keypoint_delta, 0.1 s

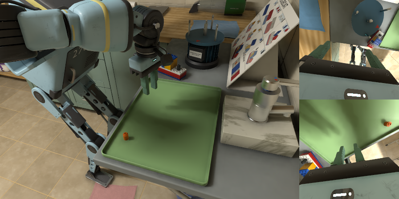R -18 381 526, 0 100 0, -65 0 -76, 28. L 168 175 956, 0 100 0, -41 0 -91, 110. Camera 475, -3 63 77, 100 5 0

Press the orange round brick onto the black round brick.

R473508453499499499499499499 L500500500
